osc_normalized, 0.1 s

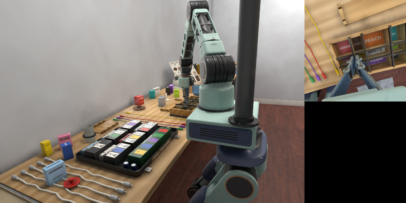R 303 -437 828, 0 0 -100, -9 -100 0, 3. Base. Camera -122 798 1235, 46 -84 -28, -88 -46 -7

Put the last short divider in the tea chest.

[0.000, 0.003, -0.019, 0.000, 0.000, 0.000, 1.00, 0.000, 0.000, 0.000]
